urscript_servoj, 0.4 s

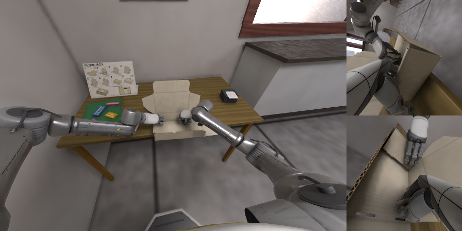R joints 29 36 -33 101 48 -63 -25, 668 -203 819, 23 -12 -96, 47 88 0, 0, tips 17 40 133, 23 55 133, 6 54 134, -11 55 130. L joints 74 41 -105 92 15 -11 24, 685 10 844, 57 -5 -82, 8 100 0, 77, tips 11 -7 135, 25 -99 136, 6 -102 135, -11 -103 131. Torso joints 742. Base. Head -11 44. Camera 131 -14 1444, 70 -13 -70, -19 -98 0
servoj([0.5045, 0.6363, -0.5686, 1.7559, 0.8354, -1.0994, -0.4443]) # right
rq_move(255) # right
set_thumb([0.017, 0.040, 0.133]) # right
set_index([0.023, 0.055, 0.133]) # right
set_middle([0.006, 0.054, 0.134]) # right
set_ring([-0.011, 0.055, 0.130]) # right
servoj([1.2847, 0.7097, -1.8337, 1.6066, 0.2572, -0.1903, 0.4105]) # left
rq_move(65) # left
set_thumb([0.011, -0.007, 0.135]) # left
set_index([0.025, -0.099, 0.136]) # left
set_middle([0.006, -0.102, 0.135]) # left
set_ring([-0.011, -0.103, 0.131]) # left
set_torso([0.742])
set_base([0.000, 0.000, 0.0000])
set_head([-0.1874, 0.7733])

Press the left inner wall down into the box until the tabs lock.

servoj([0.4978, 0.6299, -0.5803, 1.7247, 0.8304, -1.0842, -0.4633]) # right
set_thumb([0.019, 0.057, 0.127]) # right
set_index([0.023, 0.048, 0.130]) # right
set_middle([0.006, 0.053, 0.133]) # right
servoj([1.2333, 0.6992, -1.7785, 1.5866, 0.1918, -0.2071, 0.3818]) # left
rq_move(85) # left
set_thumb([0.011, -0.012, 0.134]) # left
set_index([0.025, -0.094, 0.136]) # left
set_middle([0.006, -0.098, 0.135]) # left
set_ring([-0.011, -0.100, 0.131]) # left
set_torso([0.741])
set_base([0.000, 0.000, 0.0001])
